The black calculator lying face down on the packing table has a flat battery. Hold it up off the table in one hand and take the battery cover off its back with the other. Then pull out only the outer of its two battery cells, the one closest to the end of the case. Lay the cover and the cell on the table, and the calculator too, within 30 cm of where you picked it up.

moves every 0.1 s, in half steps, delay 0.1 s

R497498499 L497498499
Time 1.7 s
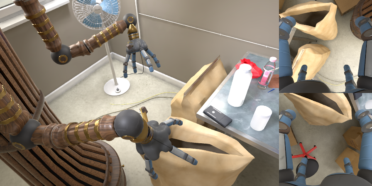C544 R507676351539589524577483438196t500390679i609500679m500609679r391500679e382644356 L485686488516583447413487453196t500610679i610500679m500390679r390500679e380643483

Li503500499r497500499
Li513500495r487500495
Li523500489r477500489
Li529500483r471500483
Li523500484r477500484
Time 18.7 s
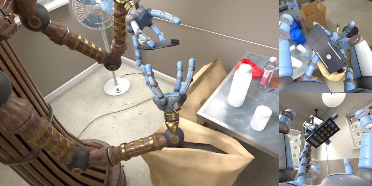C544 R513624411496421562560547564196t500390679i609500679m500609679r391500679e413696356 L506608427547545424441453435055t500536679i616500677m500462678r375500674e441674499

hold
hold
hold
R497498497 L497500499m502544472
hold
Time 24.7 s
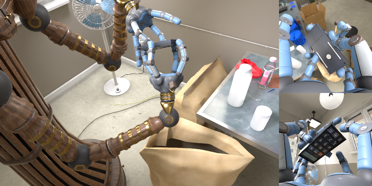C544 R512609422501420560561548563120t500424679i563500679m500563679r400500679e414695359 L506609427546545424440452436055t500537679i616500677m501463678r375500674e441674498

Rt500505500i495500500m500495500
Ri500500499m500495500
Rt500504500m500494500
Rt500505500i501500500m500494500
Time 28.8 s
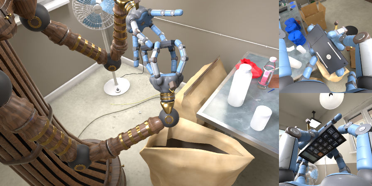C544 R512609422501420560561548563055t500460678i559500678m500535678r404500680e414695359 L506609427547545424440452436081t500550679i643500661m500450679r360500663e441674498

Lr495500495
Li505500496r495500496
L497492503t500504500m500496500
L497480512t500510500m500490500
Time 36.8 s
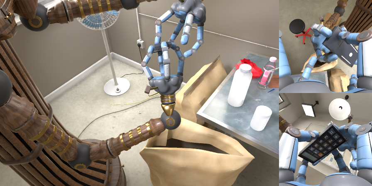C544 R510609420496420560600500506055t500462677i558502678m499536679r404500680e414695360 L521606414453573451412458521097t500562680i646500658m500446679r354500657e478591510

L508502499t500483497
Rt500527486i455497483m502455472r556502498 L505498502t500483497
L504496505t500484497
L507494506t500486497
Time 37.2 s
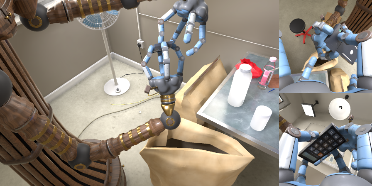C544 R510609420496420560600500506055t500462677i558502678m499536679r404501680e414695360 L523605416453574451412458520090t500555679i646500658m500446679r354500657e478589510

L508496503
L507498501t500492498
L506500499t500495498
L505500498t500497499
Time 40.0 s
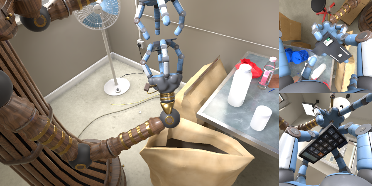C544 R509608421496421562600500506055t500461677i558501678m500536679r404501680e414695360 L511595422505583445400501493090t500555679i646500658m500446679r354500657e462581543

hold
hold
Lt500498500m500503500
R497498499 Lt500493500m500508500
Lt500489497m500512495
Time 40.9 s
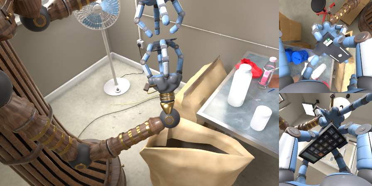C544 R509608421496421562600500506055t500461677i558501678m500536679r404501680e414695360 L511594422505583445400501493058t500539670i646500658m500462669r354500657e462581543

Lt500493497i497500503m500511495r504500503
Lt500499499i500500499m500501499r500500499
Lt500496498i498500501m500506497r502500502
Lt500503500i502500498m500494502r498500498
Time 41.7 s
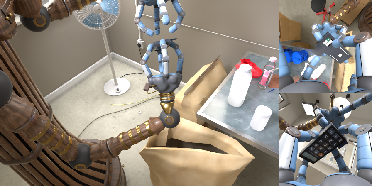C544 R509608421496421562600500506055t500461677i558501678m500536679r404501680e414695360 L511594422505583445400501493056t500537668i646500657m500462668r354500657e462581543

Lt500501500
Lt500500499
L499500498t500500501
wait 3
L505502498496502502500t500498497m500501500
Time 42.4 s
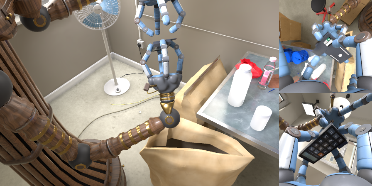C544 R509608421496421562600500506055t500461677i558501678m500536679r404501680e414695360 L511595422505583445400501493056t500538669i646500657m500462668r354500657e462581543

L515504495493504505500t500495496i498500502m500507497r502500501
L524508494491506508500t500498497i500500501m500502497r501500500
L527512492491506508500t500497499i498500502m500506497r501500501
Ri454501482r554501498 L521512493492504506500t500492496i495500504m500512494r505500505
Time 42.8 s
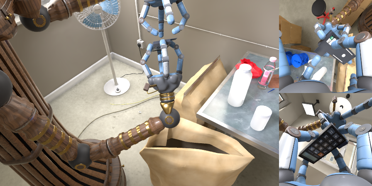C544 R510608421496421562600500506055t500461677i558501678m500536679r404501680e414695360 L516596421498580440400495497048t500534665i646500658m500466665r355500658e464587540

L512506493493504503500t500500501i500500499m500500499r499500500
L502502495t500503501i504500497m500496500r499500499
Lt500506502i506500494m500492502
L497498499i505500496
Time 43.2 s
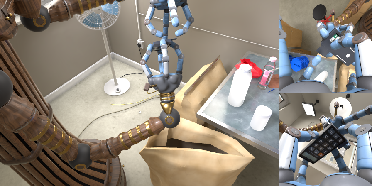C544 R509608421496421562600500506055t500461677i558501678m500536679r404501680e414695360 L517597420496578437400494499048t500534665i644500659m500467664r356500660e465590539

Li502500498r497500497
hold
hold
L499500498499502503500m500498502
L498500496501504506500
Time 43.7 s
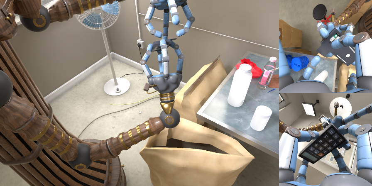C544 R509608421496421562600500506055t500461677i558501678m500536679r404501680e414695360 L518597420496578437400493499051t500535665i646500658m500465665r356500660e465590539

L499504494501506508500
L500506491501506506500
L499508492t500501501
L495506493
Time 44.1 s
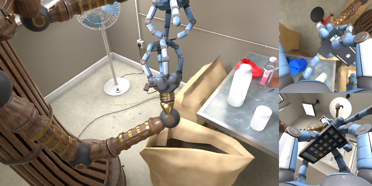C544 R510608421496421562600500506055t500461677i558501678m500536679r404501680e414695360 L518599419489577437401488503052t500535665i646500658m500464666r356500660e467591536

L493502494
L491500495t500501501
L490500498
L488500499
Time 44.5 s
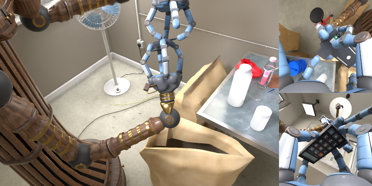C544 R509608421496421562600500506055t500461677i558501678m500536679r404501680e414695360 L517600418489577437401488503053t500536667i646500658m500464666r356500660e467591536

L488498499
L490498498499498498500e496500506
L489500496499494494500e492498512
L489502496500492489500e492498512
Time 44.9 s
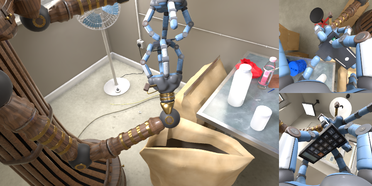C544 R510608421496421562600500506055t500461677i558501678m500536679r404501680e414695360 L515600418491577437401489501054t500537667i646500658m500464666r356500660e465591538

Rt500527487m502455471r554502498 L492502497501492488500
L496500495500492489500
L498502495500492491500
L498502495500494491500
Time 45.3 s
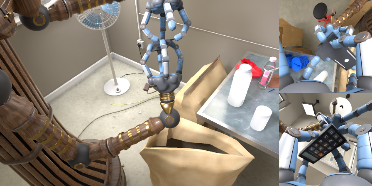C544 R509608421496421561600500506055t500461677i558501678m500536679r404501680e414694360 L515600418501578437400498495054t500536667i646500658m500464666r357500660e463591541

L498502495501494493500
L498502495500496496500
L498502496500496496500
Lt500501502
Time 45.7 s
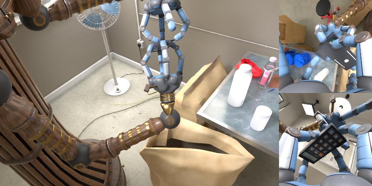C544 R510608421496421561600500506055t500461677i558501678m500536679r404501680e414694360 L515601418506578438400502492053t500536666i646500658m500464666r357500660e462590542

hold
L498502495500500500500
Lt500499499m500503496r498500498
L498502495500502500500t500492497m500508497
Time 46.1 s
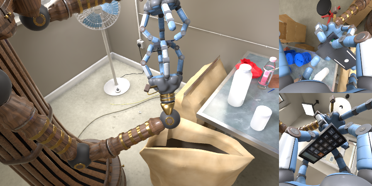C544 R510609421496421561600500506055t500461677i558501678m500536679r404501680e414694360 L515601418507578438400502491053t500536666i646500658m500464666r357500660e462590542

L499504494501502502500t500495499m500501500
L500502496t500498499i498500502m500502500r498500498
L500502496501500502500t500499497i493500506m500504496r501500501
L498502496r503500502
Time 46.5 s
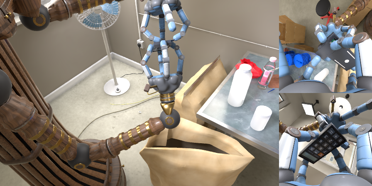C544 R510608421496421561600500506055t500461677i558501678m500536679r404501680e414694360 L515601417505578438400501492045t500532664i645500658m500467664r358500661e463591541

Li492500506m500504497r503500503
Li492500506m500502499r503500502
Li493500505r505500504
Li493500505
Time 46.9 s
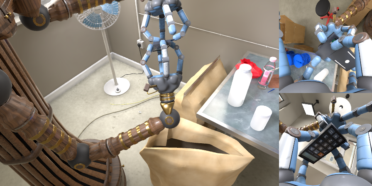C544 R510608421496421561600500506055t500461677i558501678m500535678r404501680e414694360 L515601417505578438400500492045t500533662i636500666m500468662r362500664e463591541

Li495500503r505500503
Lr502500501
hold
Lm500502500r504500502
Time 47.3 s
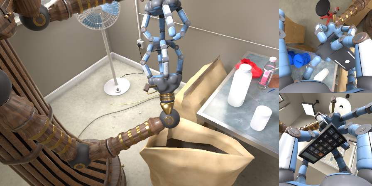C544 R510608421496421561600500506055t500461677i558501678m500535678r404501680e414694360 L515601417505578438400500492045t500533662i629500670m500468662r367500668e463591541

hold
L497498499
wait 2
L499498498
hold
L497498499
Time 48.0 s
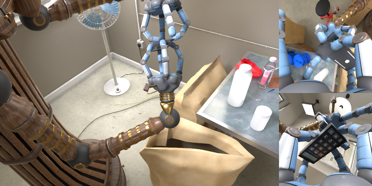C544 R510608421496421561600500506055t500461677i558501678m500535678r404501680e414694360 L515601418505578438400500492045t500533662i629500670m500468662r371500669e463591541

hold
Ri454502482m502455472r554501498
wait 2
L498498496501502502500t500499499m500501499
L498500496502504504500t500501500m500501500
L498500496502504504500t500501502m500499500
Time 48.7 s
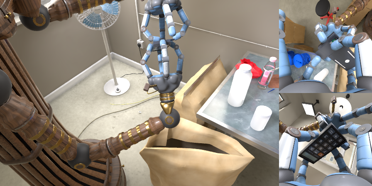C544 R509608421496421561600500506055t500461677i558501678m500535679r404501680e414694360 L515601418504578438400499493045t500533662i629500670m500468662r371500670e463590541

L498502495502502504500t500501502m500498501
L496502495502502504500
L496502495503504503500t500501501
hold
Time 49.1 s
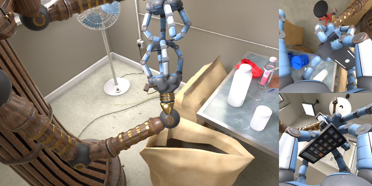C544 R509608421496421561600500506055t500461677i558501678m500535678r404501680e414694360 L515601417500579439400497495047t500533663i629500670m500467663r371500670e465590539

Lm500499501
Lt500501500
hold
hold
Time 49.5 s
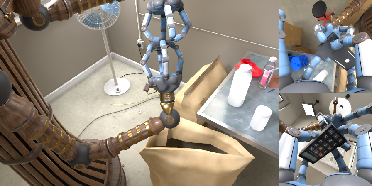C544 R509608421496421561600500506055t500461677i558501678m500535679r404501680e414694360 L515601417499580439400496496048t500534663i629500670m500466663r371500670e465590539

L497498499t500502501m500497503
L497496499t500502499
L496494502499500503500m500498503
L497492503499502503500m500500501
L497492503t500499502m500501500
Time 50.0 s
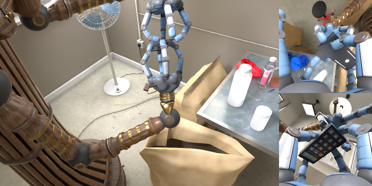C544 R509608421496421561600500506055t500461677i558501678m500535679r404501680e414694360 L515601418498579439400495497053t500536662i629500670m500463666r371500670e465590539

L496494502t500499503i505500497m500500501r494500496
Lt500500503i511500493r489500493
Li513500491r488500492
L497498499t500501502i510500492r490500492
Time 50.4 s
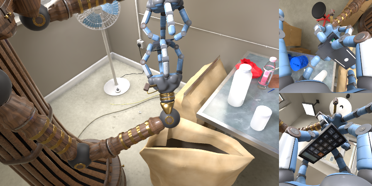C544 R509608421496421562600500506055t500461677i558501678m500535679r404501680e414694360 L515600418498579439400495497052t500535665i637500665m500463667r363500665e465590539

Li506500495m500500499r494500495
Lt500501501i504500496r495500496
Li505500496
hold
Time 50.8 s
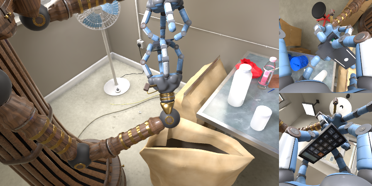C544 R509608421496421562600500506055t500461677i558501678m500535679r404501680e414694360 L515600418498579439400495497053t500536667i643500660m500464667r355500658e465590539

L497498497501500502500
L495500498i501500499
L494500496
L494500496500502500500
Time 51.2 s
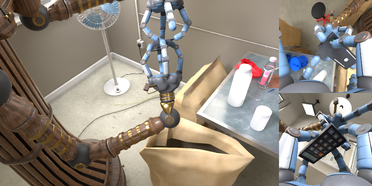C544 R509608421496421562600500506055t500461677i558501678m500535679r404501680e414694360 L514600418497579439400494497053t500536667i646500657m500463666r354500658e465590539

Le503498497
L497500497
hold
hold
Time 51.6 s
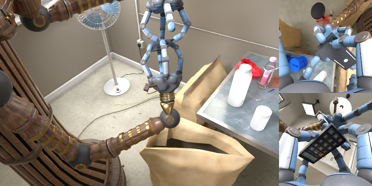C544 R509608421496421562600500506055t500461677i558501678m500535679r404501680e414695360 L514600418496579439400494498053t500536666i646500657m500463666r354500658e465589539

hold
L497500497
L497502497
L497502497
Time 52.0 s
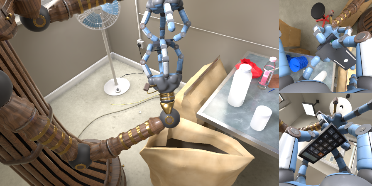C544 R509608421496421562600500506055t500461677i558501678m500535679r404501680e414695360 L514600418496579439400494498053t500536666i646500657m500463666r354500658e465589539

L498502496t500501501
hold
hold
L497500497500500500500
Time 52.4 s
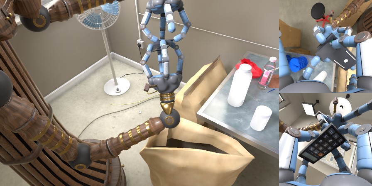C544 R510608421496421561600500506055t500461677i558501678m500535679r404501680e414695360 L514601417496579439400494498053t500536666i646500657m500463666r354500658e465589539

hold
hold
L498502496501498497500t500501502
L498506496503496497500
L497506497502496495500
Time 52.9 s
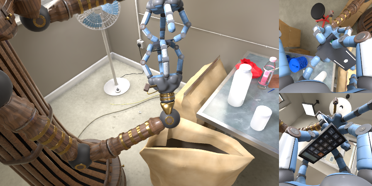C544 R510608421496421561600500506055t500461677i558501678m500536679r404501680e414695360 L514601417497579439400494498053t500536667i646500657m500463666r354500658e465589539

L498506496504496494500
L498506496t500502502
hold
Lt500502502
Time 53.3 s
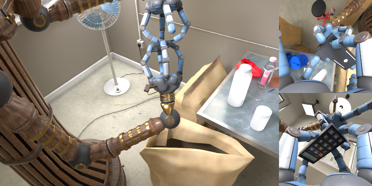C544 R510609421496421561600500506055t500461677i558501678m500536679r404501680e414695360 L514601417500580441400496496053t500536666i646500657m500463666r354500658e465588539

hold
Lt500499499m500503496
Lt500495497m500505497
Rm502456472r554503498 Lt500495497m500505497
Lm500505499
